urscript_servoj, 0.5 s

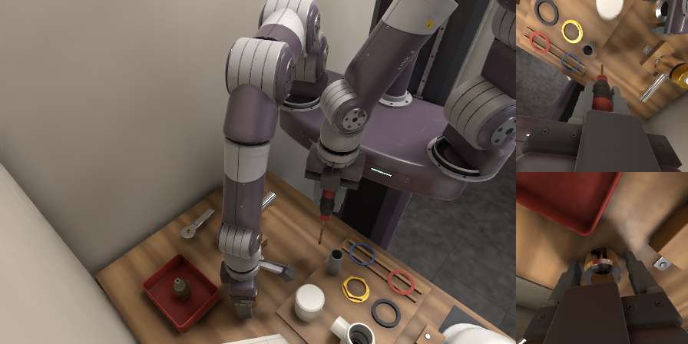R joints -18 47 32 81 0 20 74, 449 -61 14, 1 0 -100, -83 -56 -1, 74. L joints -41 -3 34 119 -1 29 59, 265 12 206, 1 0 -100, 30 -96 0, 29. Torso joints 749. Base. Camera 681 169 725, -55 -44 -71, -60 80 -3
servoj([-0.3156, 0.8168, 0.5506, 1.4103, 0.0071, 0.3555, 1.2909]) # right
rq_move(54) # right
servoj([-0.7191, -0.0484, 0.5996, 2.0736, -0.0091, 0.5118, 1.0276]) # left
rq_move(177) # left
set_torso([0.749])
set_base([0.000, 0.000, 0.0000])

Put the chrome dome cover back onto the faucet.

servoj([-0.3152, 0.8181, 0.5486, 1.4082, 0.0087, 0.3599, 1.2888]) # right
rq_move(209) # right
servoj([-0.7188, -0.0486, 0.5991, 2.0734, -0.0088, 0.5127, 1.0272]) # left
rq_move(255) # left
set_base([0.000, 0.000, 0.0001])
